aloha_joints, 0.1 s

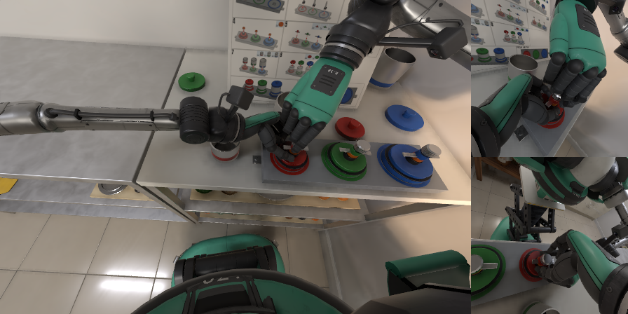R joints 91 66 -67 120 129 -97 -78, 350 -179 95, -1 0 -100, -74 67 1, 22, tips 13 21 124, 15 72 126, 6 44 71, -10 41 62, -22 40 55. L joints 98 31 -101 119 70 -15 78, 353 -175 55, -52 -67 -53, -78 62 -2, 16, tips 19 -24 124, 17 -67 124, 6 -44 73, -10 -40 65, -22 -39 58. Torso joints 152. Base. Camera 181 -11 352, 49 -10 -87, -14 -99 4
[1.711, 0.545, -1.756, 2.072, 1.217, -0.268, 1.360, 0.17, 0.019, -0.024, 0.124, 0.017, -0.067, 0.124, 0.006, -0.044, 0.073, -0.010, -0.040, 0.065, -0.022, -0.039, 0.058, 1.594, 1.147, -1.166, 2.088, 2.247, -1.697, -1.362, 0.23, 0.013, 0.021, 0.124, 0.015, 0.072, 0.126, 0.006, 0.044, 0.071, -0.010, 0.041, 0.062, -0.022, 0.040, 0.055, 0.152, 0.000, 0.000, 0.000]

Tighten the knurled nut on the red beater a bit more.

[1.711, 0.543, -1.754, 2.075, 1.215, -0.284, 1.364, 0.30, 0.015, -0.016, 0.124, 0.015, -0.078, 0.125, 0.006, -0.044, 0.074, -0.010, -0.040, 0.065, -0.021, -0.039, 0.059, 1.612, 1.141, -1.150, 2.080, 2.269, -1.716, -1.343, 0.22, 0.014, 0.022, 0.124, 0.015, 0.072, 0.126, 0.006, 0.044, 0.073, -0.010, 0.041, 0.063, -0.021, 0.039, 0.057, 0.152, 0.000, 0.000, 0.000]
